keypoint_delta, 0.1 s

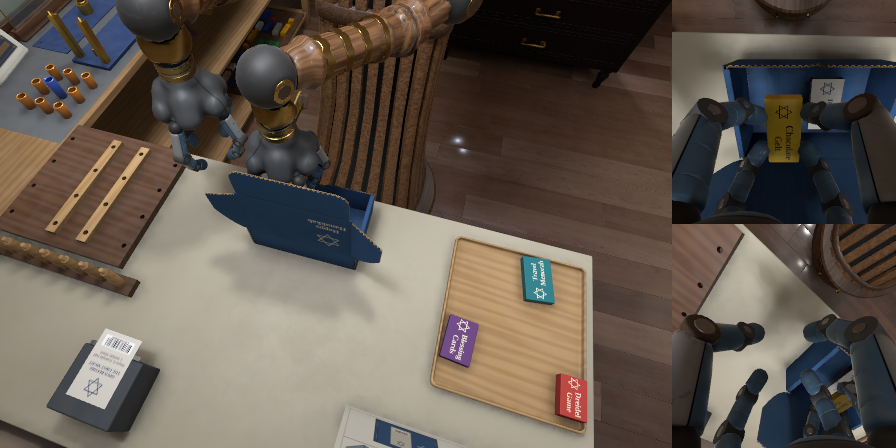R -259 585 501, 0 100 0, 93 0 -38, 67, tips 0 -43 178, 44 0 179, 0 43 179, -43 0 179. L -100 634 419, 0 100 0, 88 0 48, 54, tips 0 38 178, 35 -3 177, 3 -35 178, -35 2 177. Base. Camera 1555, -1 88 48, 100 2 0

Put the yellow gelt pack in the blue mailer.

R500500500496500502504500498t500500500i500500500m500500500r500500500 L499521499486499493514499508t500493497i491511496m489510496r511490496
